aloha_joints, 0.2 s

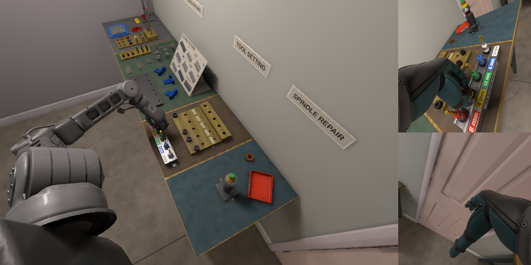R joints -1 70 49 135 85 -107 31, 345 -400 484, 0 0 -100, 100 0 0, 96, tips 15 -12 123, 21 106 124, 4 106 125, -13 107 122. L joints -43 43 45 88 95 -76 -84, 246 612 67, 0 0 -100, -72 70 0, 30, tips 15 -24 124, 24 -69 125, 6 -68 125, -10 -41 58. Torso joints 689. Base. Head 63 56. Camera 192 64 783, 25 50 -83, 89 -45 0
[-0.748, 0.754, 0.790, 1.544, 1.653, -1.325, -1.471, 0.31, 0.015, -0.024, 0.124, 0.024, -0.069, 0.125, 0.006, -0.068, 0.125, -0.010, -0.041, 0.058, -0.022, 1.223, 0.857, 2.363, 1.488, -1.873, 0.537, 1.00, 0.015, -0.012, 0.123, 0.021, 0.106, 0.124, 0.004, 0.106, 0.125, -0.013, 0.107, 0.122, 0.689, 0.000, 0.000, 0.000, 1.104, 0.976]

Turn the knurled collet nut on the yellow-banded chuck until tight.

[-0.811, 0.593, 0.856, 1.731, 1.463, -1.076, -0.995, 0.31, 0.015, -0.024, 0.125, 0.023, -0.069, 0.125, 0.006, -0.069, 0.125, -0.010, -0.040, 0.064, -0.022, 1.223, 0.856, 2.363, 1.489, -1.872, 0.537, 1.00, 0.015, -0.012, 0.123, 0.021, 0.106, 0.124, 0.004, 0.106, 0.125, -0.013, 0.107, 0.122, 0.689, 0.000, 0.000, -0.001, 1.103, 0.976]
